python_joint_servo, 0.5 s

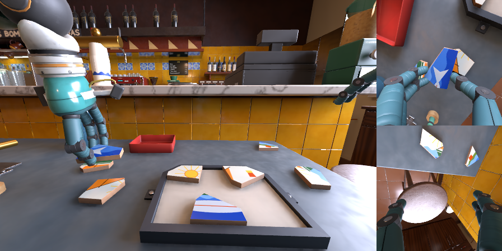R joints 32 91 10 131 77 -94 36, 441 -383 159, 41 -15 -90, 90 24 37, 126, tips 0 -75 146, 12 74 147, -12 74 147. L joints 96 80 -68 132 -100 81 -82, 438 208 78, 23 0 -97, -91 -36 -21, 39, tips 0 29 145, 12 -29 147, -12 -27 146. Torso joints 404. Base. Camera 192 2 185, 98 2 -21, 2 -100 0
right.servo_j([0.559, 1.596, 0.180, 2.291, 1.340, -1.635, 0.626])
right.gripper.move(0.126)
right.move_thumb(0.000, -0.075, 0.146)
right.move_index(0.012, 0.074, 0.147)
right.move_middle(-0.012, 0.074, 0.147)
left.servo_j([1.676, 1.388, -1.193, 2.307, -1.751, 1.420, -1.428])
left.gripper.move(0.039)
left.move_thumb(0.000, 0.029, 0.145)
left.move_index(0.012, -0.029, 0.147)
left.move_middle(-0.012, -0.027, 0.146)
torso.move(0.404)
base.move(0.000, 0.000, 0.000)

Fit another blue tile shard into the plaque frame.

right.servo_j([0.557, 1.597, 0.189, 2.291, 1.344, -1.638, 0.625])
left.servo_j([1.779, 1.047, -1.217, 2.316, -1.769, 1.492, -1.171])
left.gripper.move(0.025)
left.move_thumb(0.000, 0.019, 0.143)
left.move_index(0.012, -0.020, 0.145)
left.move_middle(-0.012, -0.020, 0.144)
torso.move(0.402)
